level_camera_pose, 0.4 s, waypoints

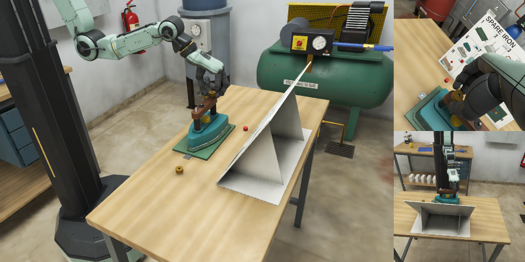R 24 450 970, -1 100 -1, 97 1 -23, 28, tips 20 33 149, 31 79 149, 8 80 150, -13 49 79. Base. Camera 1433, -4 54 84, 100 7 0
R506613492499600499597501477028t500500500i500500500m500500500r500500500 B500500500

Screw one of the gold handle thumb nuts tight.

R506612492500600500596500529026
